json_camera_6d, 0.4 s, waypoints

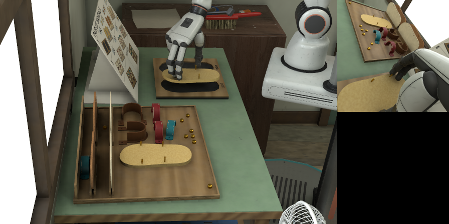R 68 -158 1808, 0 86 50, -65 38 -65, 94, tips 22 7 177, 34 125 179, 9 121 178, -14 60 83, -31 58 75. Base. Camera 923, 4 -84 -54
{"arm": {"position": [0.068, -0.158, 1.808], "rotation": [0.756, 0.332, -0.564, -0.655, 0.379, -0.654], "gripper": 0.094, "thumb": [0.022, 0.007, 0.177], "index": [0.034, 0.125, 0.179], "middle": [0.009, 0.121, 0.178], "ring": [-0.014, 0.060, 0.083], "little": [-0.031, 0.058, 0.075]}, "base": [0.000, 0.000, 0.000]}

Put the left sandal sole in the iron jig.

{"arm": {"position": [0.069, -0.150, 1.814], "rotation": [0.756, 0.336, -0.562, -0.655, 0.391, -0.646], "gripper": 0.080, "thumb": [0.022, 0.012, 0.177], "index": [0.033, 0.122, 0.178], "middle": [0.009, 0.121, 0.178], "ring": [-0.015, 0.060, 0.082], "little": [-0.030, 0.058, 0.076]}, "base": [0.000, 0.000, 0.000]}
